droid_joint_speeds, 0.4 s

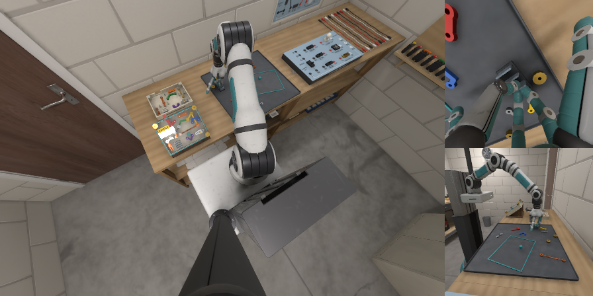R joints 20 59 72 0 49 -22, 677 -224 33, 0 0 -100, 100 2 0, 4, tips 0 -9 147, 112 -37 129, 6 7 148, -7 8 148, -112 -37 129. Torso joints 765. Base. Camera -8 157 825, 31 -19 -93, -51 -86 0

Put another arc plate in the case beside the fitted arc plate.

[-0.01, -0.10, 0.04, 0.00, 0.05, 0.01, 1.00, 0.000, 0.035, -0.027, -0.013, 0.005, 0.012, -0.020, -0.027, -0.030, 0.021, -0.029, -0.025, 0.012, 0.003, 0.010, 0.000, 0.000, 0.000, 0.000]
